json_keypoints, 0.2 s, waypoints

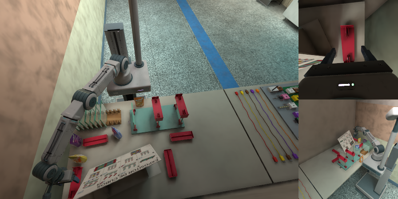R 749 -330 949, 20 -1 -98, 0 -100 1, 82. Base. Camera 815 121 1825, -52 7 -85, 14 99 -1
{"arm": {"points": [724.7, -328.6, 1066.7, 748.8, -278.6, 948.7, 748.3, -380.8, 949.5]}, "base": [0.0, 0.0, 0.000]}

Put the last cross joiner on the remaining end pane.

{"arm": {"points": [725.5, -326.7, 1048.8, 752.9, -277.0, 931.4, 748.7, -379.2, 931.7]}}
